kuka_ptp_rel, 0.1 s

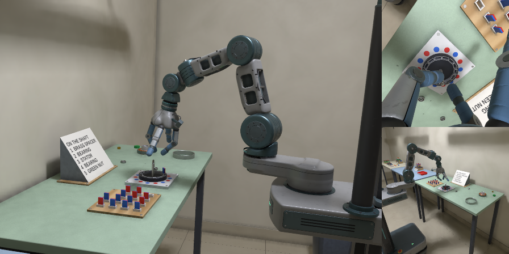R joints 12 4 9 113 -5 47 -13, 601 -125 136, 19 0 -98, 98 0 19, 15, tips 0 -17 158, 124 0 138, 0 17 158, -124 0 138. Torso joints 569. Base. Camera 186 1176 456, 22 -96 -16, -97 -23 5

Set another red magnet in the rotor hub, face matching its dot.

PTP_REL {A1 -1.74, A2 0.12, A3 0.17, A4 -0.32, A5 1.69, A6 0.51, A7 4.26}
GRIP(14.4)
